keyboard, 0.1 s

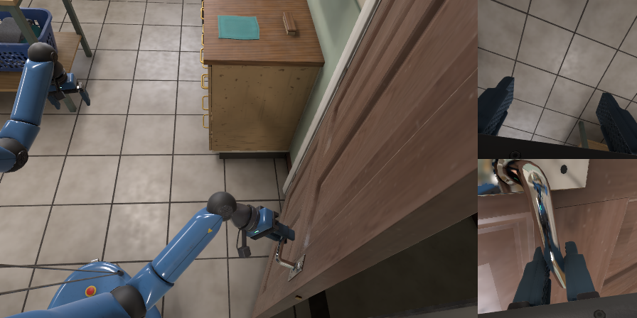R 197 834 265, 84 53 -16, -54 84 -5, 20. L -547 892 766, 1 100 4, -97 2 -22, 94. Camera 1828, 6 85 52, 100 -7 0

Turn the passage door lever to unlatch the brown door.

R> a17 r5 w9 i2 e2 l1 x20
